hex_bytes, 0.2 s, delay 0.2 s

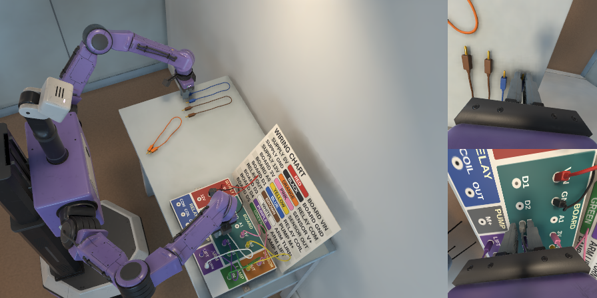R 75 1390 541, 1 100 0, 88 -1 48, 22. L -78 1436 1178, 0 100 0, -45 0 89, 10. Base. Camera 1454, 5 84 53, 100 -6 0

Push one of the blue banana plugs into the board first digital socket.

8018015F9800800800C317F680C54B84979C8EAFEF800800800
